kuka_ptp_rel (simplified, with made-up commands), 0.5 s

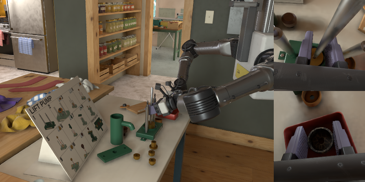R joints 76 56 -121 123 -24 -19 -88, 424 -144 38, 48 71 -51, 83 -55 0, 46. L joints 78 34 -110 121 0 -68 -82, 521 58 109, 84 -29 -45, -33 -94 0, 25. Torso joints 305. Base. Camera 534 1226 617, 4 -94 -33, -100 -5 3

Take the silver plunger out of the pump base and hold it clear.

R: PTP_REL {A1 -3.01, A2 -0.45, A3 1.66, A4 -1.63, A5 -2.23, A6 0.32, A7 0.77}
R: GRIP(36.5)
L: PTP_REL {A1 0.00, A2 0.06, A3 -0.02, A4 0.04, A5 -0.03, A6 0.01, A7 0.00}
L: GRIP(0.1)
